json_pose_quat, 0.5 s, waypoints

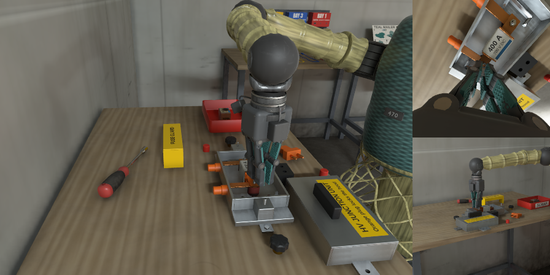R 783 106 76, 0 1 -100, -100 2 0, 9. Base. Camera 1116 522 409, -40 -80 -44, -90 43 2
{"arm": {"position": [0.783, 0.106, 0.076], "rotation": [0.001, -0.700, 0.714, 0.004], "gripper": 0.009}, "base": [0.000, 0.000, 0.000]}

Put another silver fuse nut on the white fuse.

{"arm": {"position": [0.784, 0.107, 0.072], "rotation": [0.001, -0.701, 0.714, 0.003], "gripper": 0.000}}
